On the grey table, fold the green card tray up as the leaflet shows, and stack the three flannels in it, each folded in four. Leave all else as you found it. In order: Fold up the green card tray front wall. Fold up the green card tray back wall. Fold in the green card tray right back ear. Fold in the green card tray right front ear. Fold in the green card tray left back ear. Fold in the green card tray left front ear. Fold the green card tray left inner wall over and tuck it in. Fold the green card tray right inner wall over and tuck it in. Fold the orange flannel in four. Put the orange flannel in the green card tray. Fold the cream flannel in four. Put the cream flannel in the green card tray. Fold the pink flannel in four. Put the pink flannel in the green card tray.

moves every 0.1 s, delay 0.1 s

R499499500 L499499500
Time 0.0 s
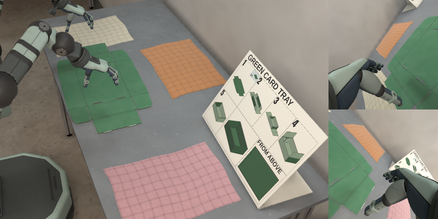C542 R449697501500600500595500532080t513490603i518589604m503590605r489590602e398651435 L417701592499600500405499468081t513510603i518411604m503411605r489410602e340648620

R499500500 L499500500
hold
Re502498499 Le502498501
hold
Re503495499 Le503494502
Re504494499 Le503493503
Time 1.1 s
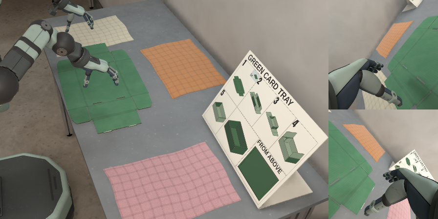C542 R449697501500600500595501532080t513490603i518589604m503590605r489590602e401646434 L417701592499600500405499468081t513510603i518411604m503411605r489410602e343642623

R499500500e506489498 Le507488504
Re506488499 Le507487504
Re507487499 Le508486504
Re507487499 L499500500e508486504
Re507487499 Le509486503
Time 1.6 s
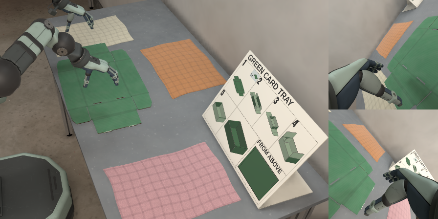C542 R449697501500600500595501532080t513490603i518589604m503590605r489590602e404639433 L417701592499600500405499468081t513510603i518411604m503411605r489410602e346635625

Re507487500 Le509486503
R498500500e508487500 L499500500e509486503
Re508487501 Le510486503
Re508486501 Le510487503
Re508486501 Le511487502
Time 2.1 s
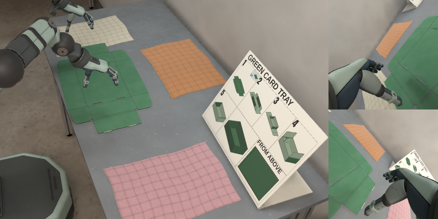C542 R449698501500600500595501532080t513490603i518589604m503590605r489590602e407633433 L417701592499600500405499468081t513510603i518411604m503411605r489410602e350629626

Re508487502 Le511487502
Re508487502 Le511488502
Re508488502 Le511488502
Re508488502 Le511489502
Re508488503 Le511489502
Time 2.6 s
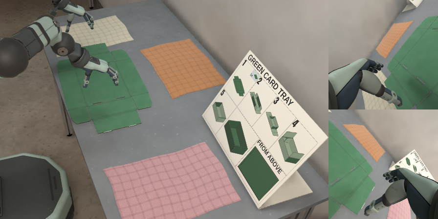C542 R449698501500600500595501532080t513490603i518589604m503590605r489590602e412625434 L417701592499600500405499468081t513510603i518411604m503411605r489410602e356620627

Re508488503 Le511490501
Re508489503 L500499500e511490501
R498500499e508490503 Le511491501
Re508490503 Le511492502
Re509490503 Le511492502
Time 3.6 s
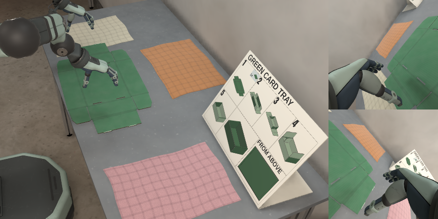C542 R449698501500600500595501532080t513490603i518589604m503590605r489590602e420614437 L418701592499600500405499468081t513510603i518411604m503411605r489410602e367611628

Re504495502 Le505497501
Re504497502 Le504497501
hold
R499498500e502498501 L499498500e502498501
Re502497501 Le502499501
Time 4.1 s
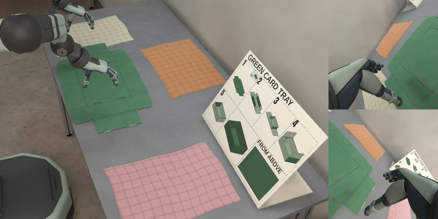C542 R449697501500600500595501532080t513490603i518589604m503590605r489590602e421612438 L417701592499600500405499468081t513510603i518411604m503411605r489410602e369609628

hold
hold
hold
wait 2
Ri499500500m500493500r500498500
Ri497500500m500474495r500479500
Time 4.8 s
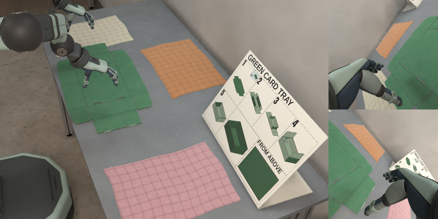C542 R449697501500600500595501532080t513490603i518589604m503588605r489589602e422611438 L417701592499600500405499468081t513510603i518411604m503411605r489410602e369609628

Ri496500500m501455478r501454487
Ri496500500m502457461r502450465
Rm501475464r502468455
Rm500492480r501490469
Rm501499492r501499486
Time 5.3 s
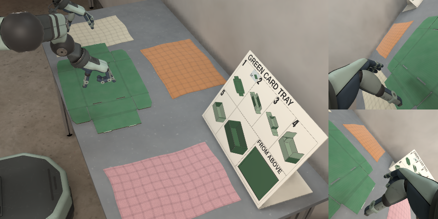C542 R449697501500600500595501532060t513489603i513588604m505537565r491534560e422611438 L417701592499600500405499468081t513510603i518411604m503411605r489410602e369609628

Rr500500495
Rt500502501i500498501
R499500501t500505501i500494501 L499500499500501500500
R500502503t500508500i500491497 L500501498500502500500
R502503505t500510497i500490493 L501503497500504499500
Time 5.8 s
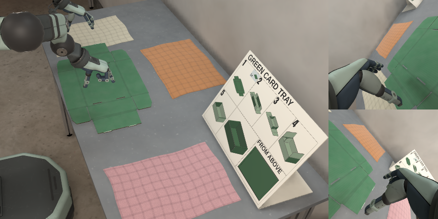C542 R449697502500600500595501532055t513492604i513583605m506537562r491534555e422611438 L418701592499600500405499469081t513510603i518411604m503411605r489410602e369609628

R504505508t500510494i500491489 L502505497500507499500
R506507511500500501500i500491489 L502507496500509500500
R508509514i500492493 L503508494500511500500
R509511516499500501500i500497497 L504510492500514500500
R510513518499499501500t499495490i500498499 L506511491500515500500
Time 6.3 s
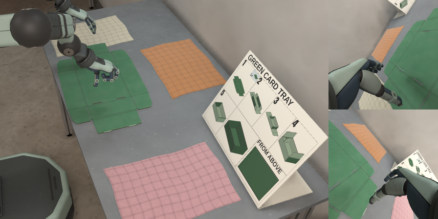C542 R454702508498600499595502532032t514508604i513567592m506537562r491534555e426613447 L420705589499600500401499488081t513510603i518411604m503411605r489410602e367615632

R511514520500499501500t499499488 L506512491500516500500
R512514520500500501500t499505491 L506512490500517500500
R512514520500500502500t500504494 L506512490500518499500
R512514520t500504497 L507512490500518499500
R512514520500499501500t500501500i500499500 L507512490500518500500
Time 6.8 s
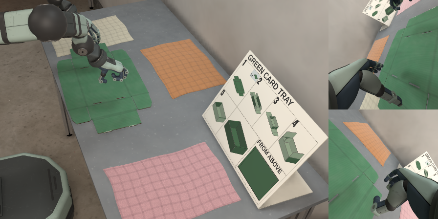C542 R460710519495600498594505533029t513510591i513566591m506537562r491534555e431617459 L424712584500600501402499519081t513510603i518411604m503411605r489410602e366622634

R512514520499499501500t500506499i501493498m500499499r500500499 L506513490500518500500
R512514520499500501500t500502500i500499500m500499500r500499500 L506513490500517500500
R512514520500500501500i500502501r500500501 L506512489499517499500
R512514520500500501500r500500501 L506512489499517500500e510513495
R512513520500500501500e503518522 L507513490500517500500e511512494
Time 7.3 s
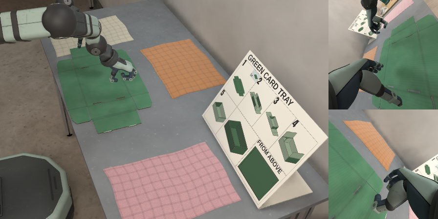C542 R467718530492600497594508533025t513513591i513565592m506536562r491534556e434624472 L428719578500600500413500549081t513510603i518411604m503411605r489410602e370627633

R512514520500500501500 L507513489500518499500e512509492
R512515519500499502500 L506513489500518499500e514510490
R512514520 L506512489500517500500e514508489
R512513520500500501500 L507512490500517500500e515510488
R511514519499500501500 L506512490500516500500
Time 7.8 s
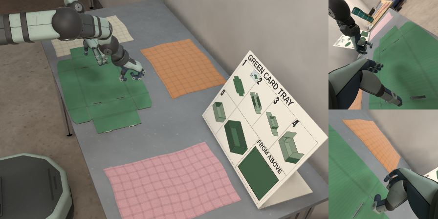C542 R474726541489599496593511534025t513513591i513566592m506536562r491534556e434633484 L432727573500600500433500574081t513510603i518411604m503411605r489410602e377632628

R512512518 L506510490500515500500
R509512515500500501500 L504511492500514500500
R508509513500500501500 L505508493500512499500
R506507510 L503506494501509499500
R505505508500500500500 L502505495501507500500
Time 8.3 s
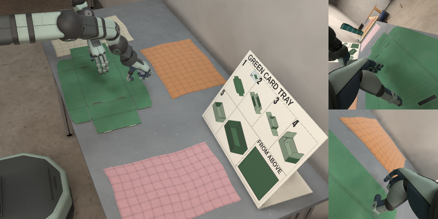C542 R479731549487599495593513534025t513513591i513566592m506536562r491534556e432639494 L435731570500600500451501587081t513510603i518411604m503411605r489410602e382635623

R503503505 L501503496500505500500
R501501502 L500501498500503500500
hold
L499500499
hold
R499499499
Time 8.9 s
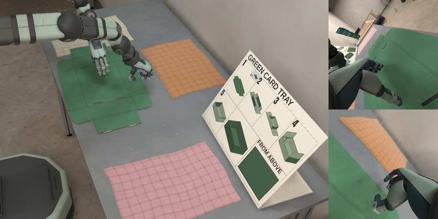C542 R481733551487599495593513534025t513513591i513566592m506536562r491534556e430643498 L435733569500600500457500590081t513510603i518411604m503411605r489410602e384636620

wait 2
R498499498 L499498499
hold
R498498498
L498499499
hold
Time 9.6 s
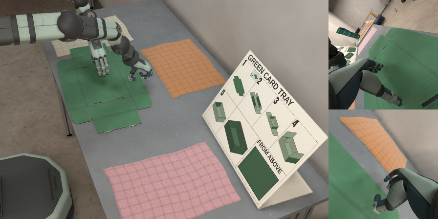C542 R481733551487599495593513534025t513513591i513566592m506536562r491534556e430642497 L435733568500600500457500590081t513510603i518411604m503411605r489410602e384635620

hold
R499500499499500501500 L500500499
R499502500499500503500 L500502499
R500504500498500505500 L499504499
R500506500497500508500 L499506500
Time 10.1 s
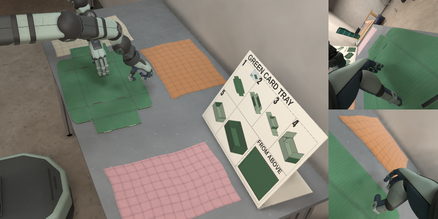C542 R481734551483598494592518534025t513513591i513566592m506536562r491534556e429644500 L435734568500600500457500590081t513510603i518411604m503411605r489410602e385636620

R500507499497500509500 L500507500
R499507500497500509500 L500508500
R499506499498500507500 L500506500
R498502500499500505500 L499504500
R498498500499499503500 L499502499
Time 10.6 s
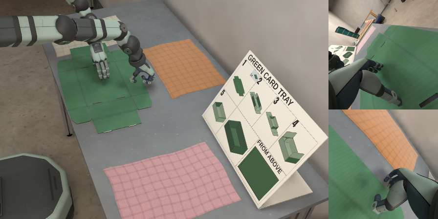C542 R481738551469594489589533532025t513513591i513566592m506536562r491534556e420656512 L436737569500600500457500590081t513510603i518411604m503411605r489410602e385639619

R497497501
hold
hold
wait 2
L499500499
L499501499
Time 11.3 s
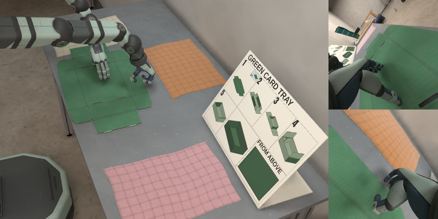C542 R481737552468594488588534533025t513513591i513566592m506536562r491534556e418658514 L436738569500600500457500590081t513510603i518411604m503411605r489410602e385639619

L499503499
L499504499
L499505499
L499504500
L499505500
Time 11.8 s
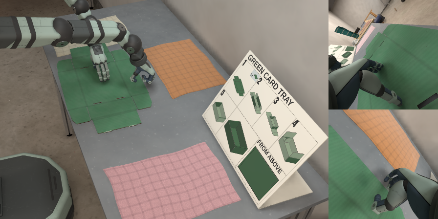C542 R481737552468594488588534533025t513513591i513566592m506536562r491534556e418658514 L436740568501600500457500590081t513510603i518411604m504411605r489410602e386641618

hold
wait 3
Lm499499501
hold
hold
hold
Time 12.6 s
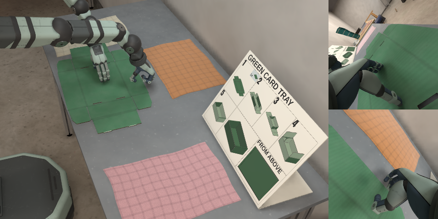C542 R481737552468594488588534533025t513513591i513566592m506536562r491534556e418658514 L436740568501600499457502590081t513511603i518411604m504411605r489410602e386641619

R498500498 Lm498499501
R498501498
R498501498
R498501498e502498498 L499505500m498498501
R499502498e502498498
R499502498e502499498 L499504500
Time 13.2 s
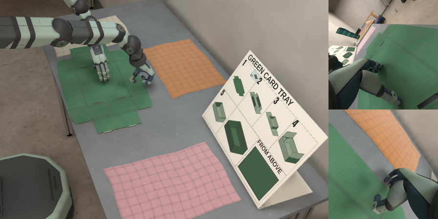C542 R481738552468594488588534533025t513513591i513566592m506536562r491534556e419657513 L436740568501600498457502590081t513511603i518411604m504411606r489410602e385641619

R498502498e501501499
R499502498e500502499
Re500501499 Lm498498500
R498502498
R498502498
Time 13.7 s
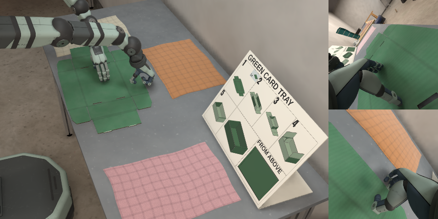C542 R481740551468594488588534533025t513513591i513566592m506536562r491534556e419658513 L436740569501600498457502590081t513511603i518411604m504411606r489410602e385641619

R498502499e500502499 Lm498498500
R498499498e500500500
hold
hold
hold
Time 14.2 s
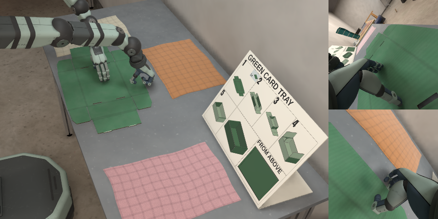C542 R481740552468594488588534533025t513513591i514566592m506536562r491534556e419658513 L436740569501600499457502590081t513511603i518411604m503410605r489410602e385641619

hold
Lm498498500
hold
Ri499500500
R498500498
R497500497
R496500497
R496501497
R496500497
R495500497
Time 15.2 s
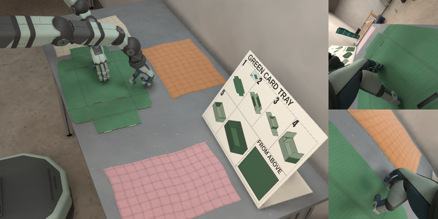C542 R480740551468594488588534533025t513513591i513565591m506536562r491534556e420655512 L436740569501600499457502590081t513511603i518411604m503410605r489410602e386641619

R496500497
R496501497
R496501497
R496500496i500499500
R495501496
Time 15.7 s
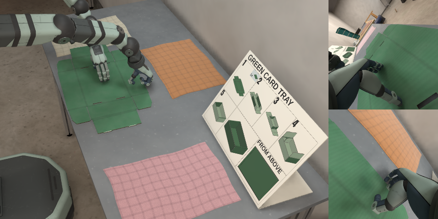C542 R479740551469594488588533533026t513513591i513567591m506536562r491534556e422652511 L436740569501600499457502591081t513511603i518411604m503410605r489410602e386641619

R495501496 Lm498498501
R495501497 Lm499499501
R495501497i500497500
Ri500496500 Lm499500501
Ri500495500 Lm499501501
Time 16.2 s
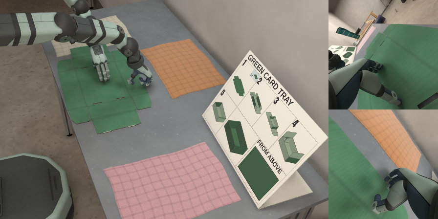C542 R478740550469594488588533533027t513513591i513568591m506536562r491534556e423650509 L436740569501600499457502590081t513511603i518411604m503408605r489410602e386641619

Rt500501500
Ri500494500 Lt500499500m499502501
hold
Ri500494500 Lm500503501
R496500498
R495499498i500494499 Lt500499500m500504500
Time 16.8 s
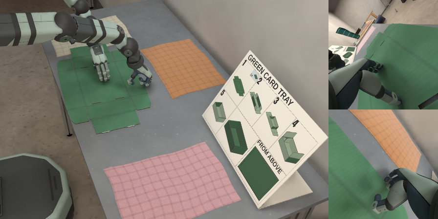C542 R479740550469594488588533533025t513513591i513566592m506536562r491534556e423650509 L436740568501600499457502590081t513510603i518411604m503408605r489410602e386641619

hold
R496498498 Lt500498501
R497496499i500496499 Lm499504501
R497496499 Lt500497501
R497496499 L498504501
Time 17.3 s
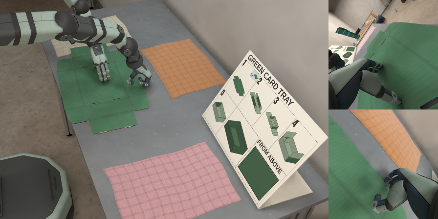C542 R478739550468594488588534533024t513514591i513564592m506536562r491534556e424649509 L436740568501600499457502590081t513510603i518411604m504409604r489410602e386641618

R497496498i500497499 Lm499504502
R497495498
R498495498
R499496499i499502500 Lt500498500
R499498499i499503501 Lm499505502
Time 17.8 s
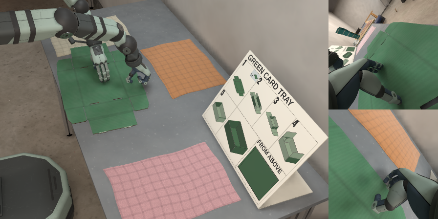C542 R477737550468594488588534533023t513514591i514562591m506536562r491534556e425646508 L436740568501600499457502590081t513509604i518411604m504409605r489410602e386641618

Ri499503501
Ri500502500
hold
hold
Lt500499500m498505501
hold
hold
L498505501t500498500
Lm499505501
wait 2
Lt501498501
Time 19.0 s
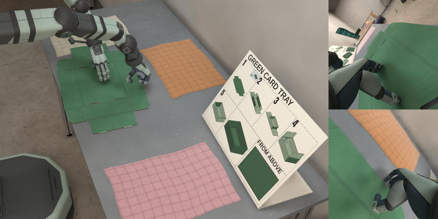C542 R477737550468594488588534533024t513514591i513566591m506536562r491534556e425646508 L436740568501600499458502591081t513507603i518411604m503410605r489410602e386641618

hold
hold
Lt501498500m499505501
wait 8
Lm500506502
hold
Lt501498501
hold
hold
hold
L498506501501500501500
L498509501m499506501
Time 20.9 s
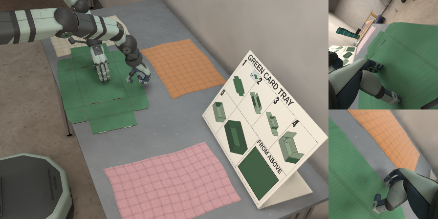C542 R477737550468594488588534533024t513514591i513566591m506536562r491534556e425646508 L436740568501600499457502590081t513507603i518411604m504410605r489410602e386641618

L498510502500499501500m499505501
L497511503500499501500
L497511503499500500500m499503501
L497512504
L496512504499499500500m499501500
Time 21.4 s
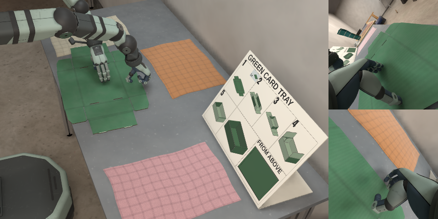C542 R477736550468594488588534533024t513514591i513566591m506536562r491534556e425646508 L436740567502600497458504591081t514510603i518411604m503413606r489410602e386642618

L496512504t499496501
Lm499500500
hold
Lm499499500
Lm499498500
Lt499496500
Lm499498500
Lm499498500
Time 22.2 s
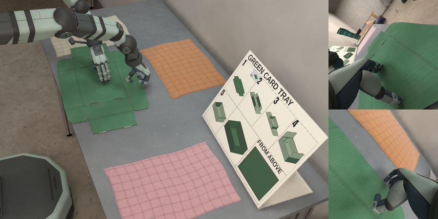C542 R477736550468594488588534533024t513514591i513566591m506536562r491534556e425646508 L436740568502600498457503590081t513509603i518411604m503412605r489410602e386642618

Lm499498500
L497511503
Lm500498500
hold
Lt498497500
hold
Lt498497501
hold
Lt497497501
hold
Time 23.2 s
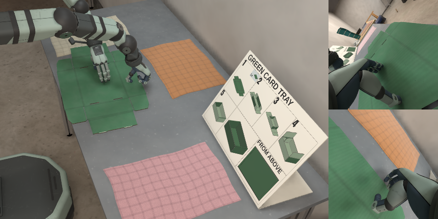C542 R477736550468594488588534533024t513514591i513566591m506536562r491534556e425646508 L436740568502600498457503590081t514509602i518411604m503410605r489410602e386642618

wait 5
Lt497497500
hold
hold
Lm500501501
hold
Lt496497501
hold
L497512503
L497512503499500500500m501501500
Lt496496500
L497513504500501501500
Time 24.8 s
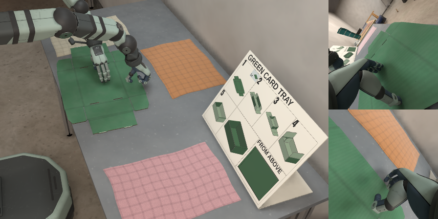C542 R477736550468594488588534533024t513514591i513566591m506536562r491534556e425646508 L436740567502600498457503590081t513510603i518411604m503411605r489410602e386642618

hold
L496512503
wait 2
L497513503
hold
Lt495496501
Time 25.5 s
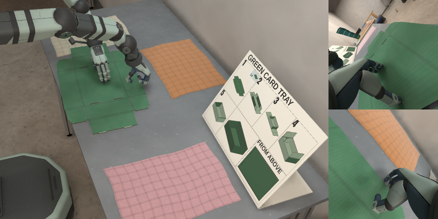C542 R477736550468594488588534533024t513514591i513566591m506536562r491534556e425646508 L436740568502600498457502590081t514509602i518411604m503409605r489410602e386642618

Lm500502501
L496513503t494496500
Lm500502501
R499500501
R498500504 Lm501502501
R498500508500499500500
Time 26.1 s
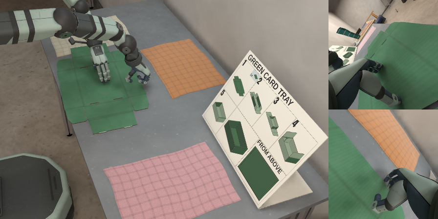C542 R476736550468594488588534533024t513514591i513566591m506536562r491534556e425646508 L436740568502600498457502590081t513509602i518411604m503410605r489410602e386642618

R497501513500498500500 Lm501503501
R496502518500497500500
R495502520500497500500 Lt494496500
R495503521500497500500
R497503521501496500500
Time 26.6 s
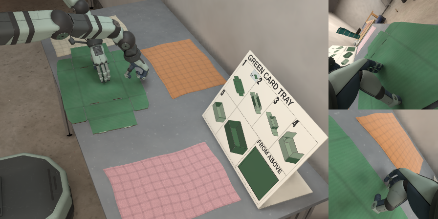C542 R475737559469594487587534537024t513514591i513566591m506536562r491534556e417655516 L436740568502600498457502590081t513509602i518411604m503409605r489410602e386642618

R496502522501495500500 Lm501504502
R497501518501496499500 Lt493496501
R496502510500497500500e502505494
R497502502500499501500e504501495
Re503500497
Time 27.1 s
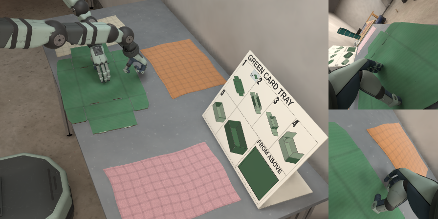C542 R473738566470594484584534542024t513514591i513566591m506536562r491534556e414662517 L436740567502600498457503590081t513510602i518411604m503411605r489410602e386642618

R500500499 Lm502503501
Lt493495500
hold
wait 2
R500501499
Re498509497
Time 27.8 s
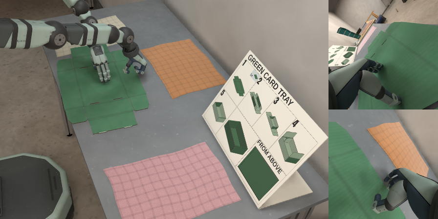C542 R473738566470594485584534541024t513514591i513566591m506536562r491534556e414662517 L436740568502600498457503590081t513509602i518411604m503410605r489410602e386642618

R499501499
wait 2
Lm502504501
hold
R500500498 Lt492496500
Re501499500
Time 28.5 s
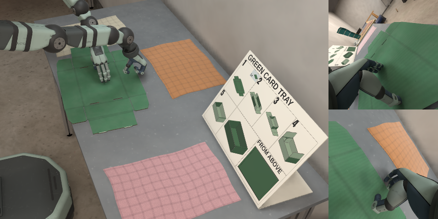C542 R473739566470594485584534541024t513514591i513566591m506536562r491534556e413666516 L436740568502600498457503590081t513509602i518411604m503410605r489410602e386642618

hold
Lm502505501
hold
hold
hold
Lt492495500
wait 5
Lt491495500
hold
hold
hold
Lm501505502
hold
hold
hold
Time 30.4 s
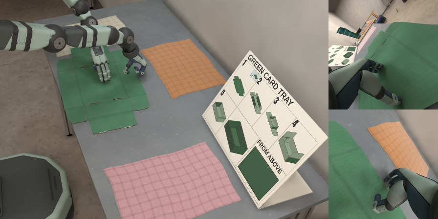C542 R473739566470594485584534541024t513514591i513566591m506536562r491534556e413665516 L436740568502600498457503590081t513510602i518411604m503410605r489410602e386642618

hold
hold
Lm502505501
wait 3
R500501499500501500500e502493502
R501501497500502500500e505483505
R501500496500503500500e505482505
R500500496500503500500
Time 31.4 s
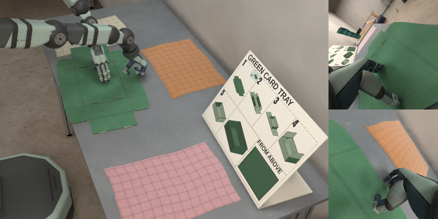C542 R474739565469594486586534539024t513514591i513566591m506536562r491534556e415659517 L436740568502600498457503590081t513510602i518411604m503410605r489410602e386642618

R500500496
R501500496500502500500
R501500496
R500500496500502501500
R501500496
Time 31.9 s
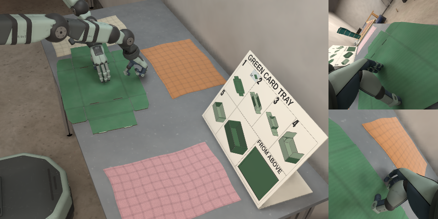C542 R474739564469594487587534536024t513514591i513566591m506536562r491534556e416656518 L436740568502600498457503590081t513510602i518411604m503410605r489410602e386642618

R501501496 Lm503505502
R501502496
hold
R500502498
R500503498
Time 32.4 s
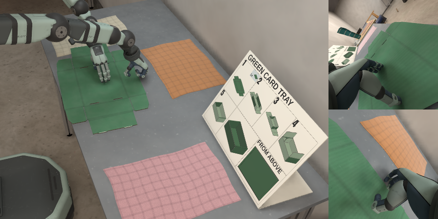C542 R474740562468594487587534536024t513514591i513566591m506536562r491534556e416656517 L436740568502600498456503590081t513509602i518411604m504410606r489410602e386642618

R500504498
R500504499 Lm502506501
R499499499
hold
Ri499501501 L496513503500501501500
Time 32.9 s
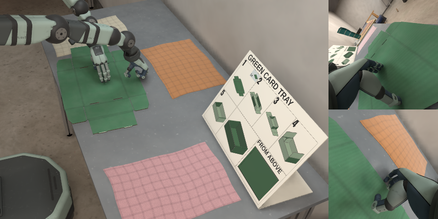C542 R475740562468594487587534536024t513514591i514565591m506536562r491534556e416655517 L436740568502600498456503590081t513510602i518411604m504410605r489410602e386642618

hold
R500500500
hold
hold
R499501498
